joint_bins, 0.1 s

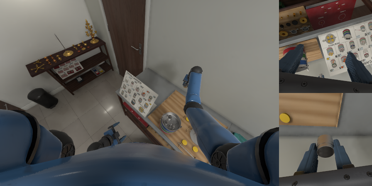R joints 16 40 59 -3 -85 13, 685 -405 232, 21 -12 -97, 50 87 0, 36. L joints 9 -59 144 31 -53 -84, 234 147 240, 59 -32 -74, 76 52 38, 94. Torso joints 827. Base. Camera 101 4 940, 55 4 -84, 7 -100 0

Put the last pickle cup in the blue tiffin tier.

126 114 152 125 118 141 73 126 128 128 127 129 130 255 128 128 128 128
